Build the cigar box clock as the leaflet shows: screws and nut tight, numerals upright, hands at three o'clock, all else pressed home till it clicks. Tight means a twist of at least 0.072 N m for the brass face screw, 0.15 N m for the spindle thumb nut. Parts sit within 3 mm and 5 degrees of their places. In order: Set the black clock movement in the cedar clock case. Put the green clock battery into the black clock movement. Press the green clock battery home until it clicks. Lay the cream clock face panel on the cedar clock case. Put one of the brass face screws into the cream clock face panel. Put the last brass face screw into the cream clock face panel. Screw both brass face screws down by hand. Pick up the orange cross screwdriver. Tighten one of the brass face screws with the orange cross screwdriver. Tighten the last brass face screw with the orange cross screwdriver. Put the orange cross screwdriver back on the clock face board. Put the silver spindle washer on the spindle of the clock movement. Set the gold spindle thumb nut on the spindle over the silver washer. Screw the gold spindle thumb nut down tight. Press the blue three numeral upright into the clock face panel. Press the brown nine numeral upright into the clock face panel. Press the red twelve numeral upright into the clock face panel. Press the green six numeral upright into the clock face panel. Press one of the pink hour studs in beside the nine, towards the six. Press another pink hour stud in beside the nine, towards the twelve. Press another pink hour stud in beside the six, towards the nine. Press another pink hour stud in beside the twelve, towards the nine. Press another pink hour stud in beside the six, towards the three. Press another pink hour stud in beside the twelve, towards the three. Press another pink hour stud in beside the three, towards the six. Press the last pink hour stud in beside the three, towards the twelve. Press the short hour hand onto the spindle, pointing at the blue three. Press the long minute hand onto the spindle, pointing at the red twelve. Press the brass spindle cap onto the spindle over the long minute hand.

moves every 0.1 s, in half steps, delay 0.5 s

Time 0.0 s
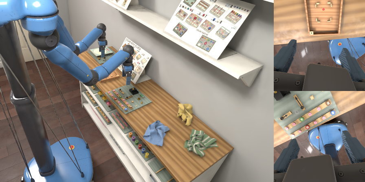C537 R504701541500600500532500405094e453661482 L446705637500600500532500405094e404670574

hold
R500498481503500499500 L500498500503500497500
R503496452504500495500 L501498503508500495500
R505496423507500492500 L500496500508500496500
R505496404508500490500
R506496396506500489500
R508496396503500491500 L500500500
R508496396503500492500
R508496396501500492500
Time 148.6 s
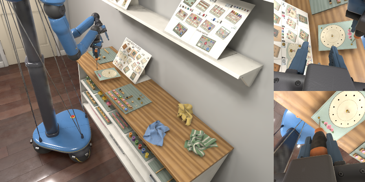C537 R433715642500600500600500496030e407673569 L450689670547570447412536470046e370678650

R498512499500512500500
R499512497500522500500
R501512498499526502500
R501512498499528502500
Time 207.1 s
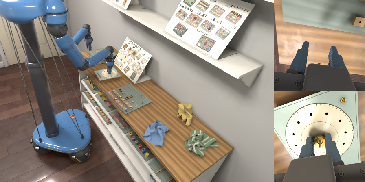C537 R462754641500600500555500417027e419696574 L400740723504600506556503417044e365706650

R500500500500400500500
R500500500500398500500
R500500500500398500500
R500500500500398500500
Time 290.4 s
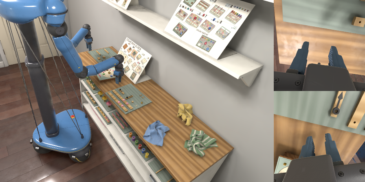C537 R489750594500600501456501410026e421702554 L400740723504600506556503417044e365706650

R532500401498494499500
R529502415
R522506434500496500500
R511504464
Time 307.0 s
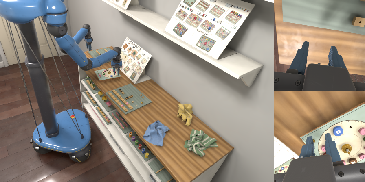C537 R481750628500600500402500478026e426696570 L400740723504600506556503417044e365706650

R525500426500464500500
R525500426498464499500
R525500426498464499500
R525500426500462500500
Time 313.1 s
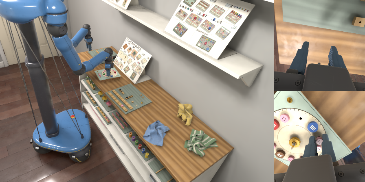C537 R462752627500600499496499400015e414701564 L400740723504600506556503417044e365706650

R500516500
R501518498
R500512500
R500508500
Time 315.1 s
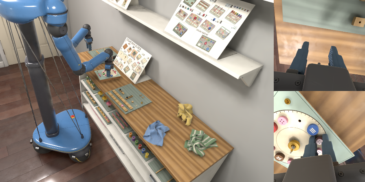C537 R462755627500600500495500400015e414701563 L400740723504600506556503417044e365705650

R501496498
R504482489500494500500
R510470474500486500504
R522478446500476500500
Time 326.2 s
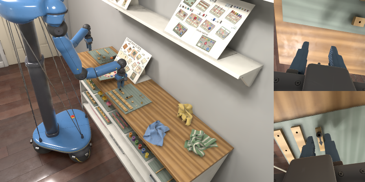C537 R493752585500600500579500562024e421702551 L400740723504600506556503417044e365706650

R500512500
hold
hold
R500498500501500498476
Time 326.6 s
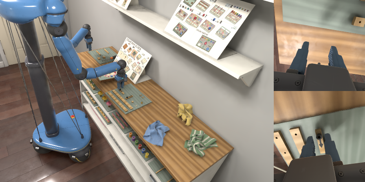C537 R493756585500600499579501562024e421702551 L400740723504600506556503417044e365706650

hold
hold
hold
hold
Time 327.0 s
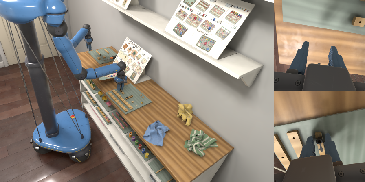C537 R493758585500600499579500562024e421702551 L400740723504600506556503417044e365706650

hold
hold
hold
R499480497
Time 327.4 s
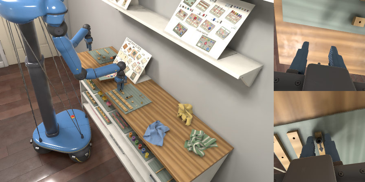C537 R493758585501600500579500562014e420702551 L400740723504600506556503417044e365706650

R497456501500502500500
R492440516500504500500
R483436534499506502500
R471458557499508502500
R459484577500508500500
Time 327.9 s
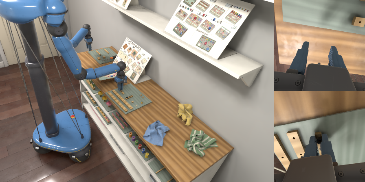C537 R493756585501600500579500562013e420702551 L400740723504600506556503417044e365706650

R454498585500506500500
R453500587502506501500
R454500585502506501500
R454500585500506500500
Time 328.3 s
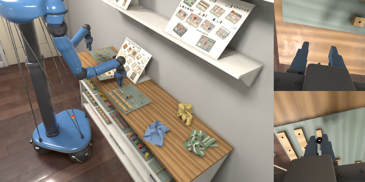C537 R490745590501600499581500559013e421702553 L400740723504600506556503417044e365705650

R454500585500506500500
R454502585502508501500
R456500586502508501500
R457500582502506501500
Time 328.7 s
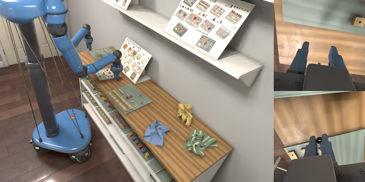C537 R480744609501600499584500554013e419701560 L400740723504600506556503417044e365706650

R464506565502504501500
R475510546
R487506523500502500500
hold
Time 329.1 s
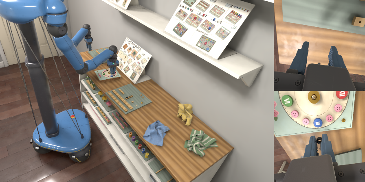C537 R470744628501600499587500550013e419698569 L400740723504600506556503417044e365706650

R500500500
hold
R500502500
R501512498
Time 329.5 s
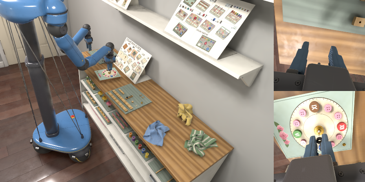C537 R463746641501600499588500547013e419696575 L400740723504600506556503417044e365706650

R503524497
R501526498
R500520500
R500518500
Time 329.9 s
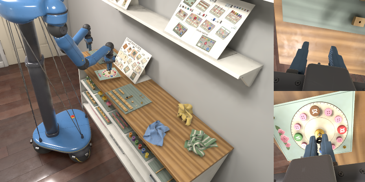C537 R463746641501600499588500547013e419696575 L400740723504600506556503417044e365706650

R500514500
R500510500
hold
R500502500
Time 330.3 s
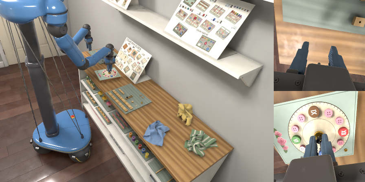C537 R463751641501600499588500547013e419696575 L400740723504600506556503417044e365706650

R500494500
R500492500
hold
hold
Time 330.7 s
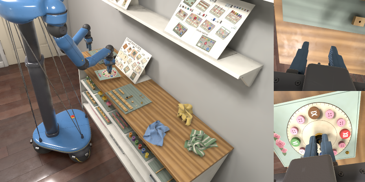C537 R463752641501600499588499547013e419696575 L399740723504600506556503417044e365705650

hold
hold
hold
R500502500
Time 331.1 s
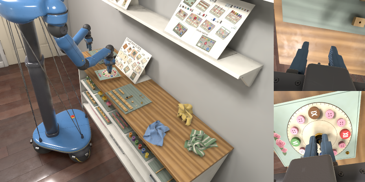C537 R463752641501600499588500547013e419696575 L400740723504600506556503417044e365706650

R500504500500500500514
R499502497500500500507
hold
hold
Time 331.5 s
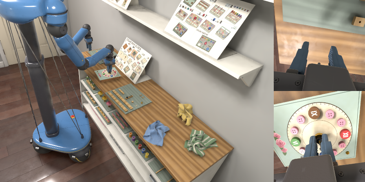C537 R463751641501600499588500547013e419696575 L400740723504600506556503417044e365706650

R500500500
hold
hold
hold
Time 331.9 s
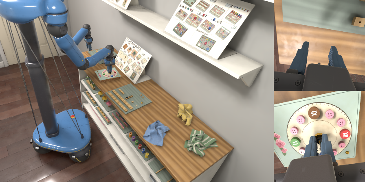C537 R463752641501600499588499547014e419696574 L400740723504600506556503417044e365705650

R500478500
R502458494500504500504
R513462475500516500500
R527478450500526500500
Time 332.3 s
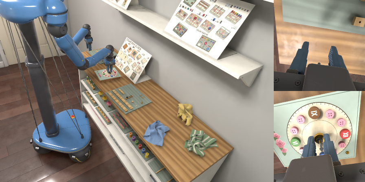C537 R463752641501600499588500547020e419696575 L400740723504600506556503417044e365706650

R540492431500532500500
R545498423500536500500
R547500417500538500500
R545500416500538500500
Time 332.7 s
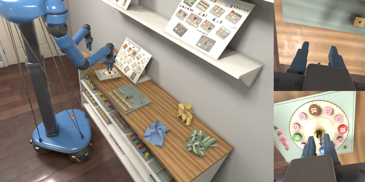C537 R464746639501600499591500542020e419696573 L400740723504600506556503417044e365705650

R544500418500538500500
R546500419500538500500
R546500419500536500500
R545500416500536500500
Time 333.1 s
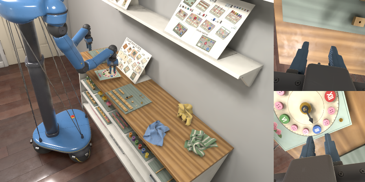C537 R474745622501600500599500516024e420699565 L400740723504600506556503417044e365706650

R547498417498538499500
R546500419498538499500
R546500419500536500500
R547500417500536500500
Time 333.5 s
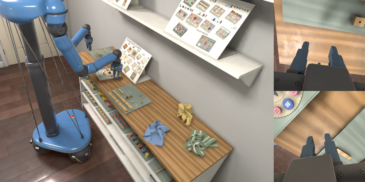C537 R485745602500600500599500484024e421701557 L400740723504600506556503417044e365705650

R547498417498536499500
R544500418498538499500
R542506424500538500500
R540512431500536500500
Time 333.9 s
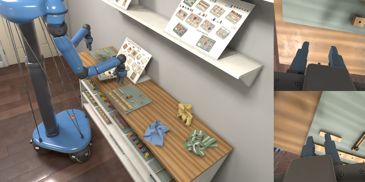C537 R496745583500600500590500456024e423701552 L400740723504600506556503417044e365706650

R528526453498532499500
R513536475498526499500
R504524489501514498500
R501508496501504498500
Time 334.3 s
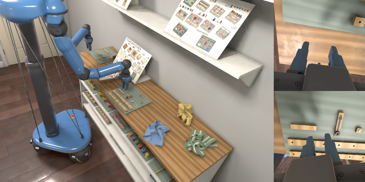C537 R505745568500600500576501435024e428700548 L400740723504600506556503417044e365706650

hold
hold
R499514502
R501530504
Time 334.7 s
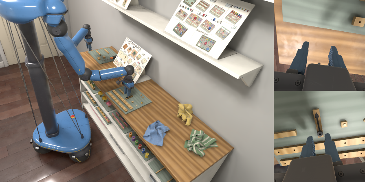C537 R509751560500600500562500422024e430699546 L400740723504600506556503417044e365706650

R499530502499500502500
R500522500
hold
R500502500
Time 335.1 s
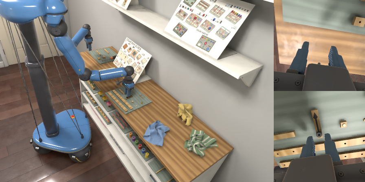C537 R509753561500600500562500422024e430699546 L400740723504600506556503417044e365705650

hold
R500500500500500500476
hold
hold
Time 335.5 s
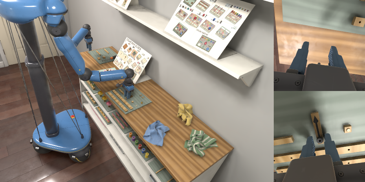C537 R509758561499600500562500422024e431699546 L400740723504600506556503417044e365706650

hold
hold
hold
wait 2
R498476499
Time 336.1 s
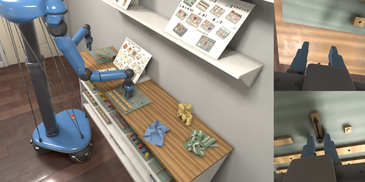C537 R509758561499600500562500422013e431699546 L400740723504600506556503417044e365706650

R497452503500502500500
R489438519500504500500
R477438541500506500500
R462462565500506500500
R453488583499506502500
R450500590499504502500
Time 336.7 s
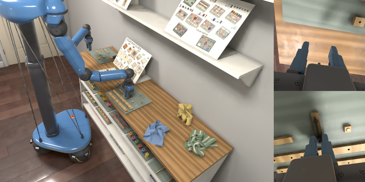C537 R509754561500600500562500422013e430699546 L400740723504600506556503417044e365705650

R448500590502504501500
R448502590502506501500
R448500590502506501500
R448500590502504501500
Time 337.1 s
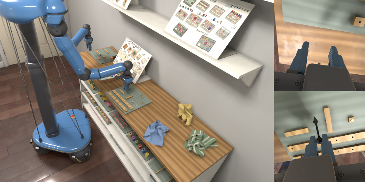C537 R501744574500600499558500419013e427700550 L400740723504600506556503417044e365706650

R450500590502504501500
R450500590500506500500
R450500590500506500500
R449500588502504501500
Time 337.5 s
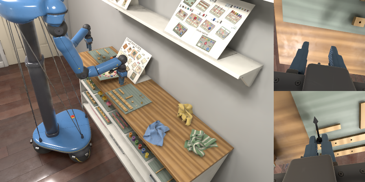C537 R491744592500600499555500417013e422701555 L400740723504600506556503417044e365706650

R449500588502504501500
R448500590502506501500
R452500587502506501500
R460506570
